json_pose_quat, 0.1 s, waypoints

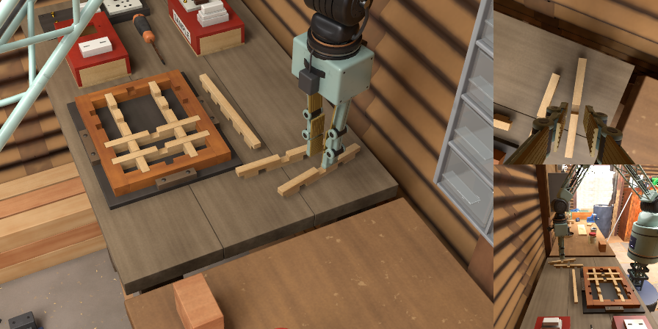R 791 320 71, 0 0 -100, 23 -97 0, 30. Camera 282 -473 955, 29 65 -70, 91 -41 -1
{"arm": {"position": [0.791, 0.320, 0.071], "rotation": [0.001, -0.993, -0.117, 0.001], "gripper": 0.030}}

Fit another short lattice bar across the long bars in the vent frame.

{"arm": {"position": [0.790, 0.320, 0.055], "rotation": [0.001, -0.993, -0.116, 0.001]}}
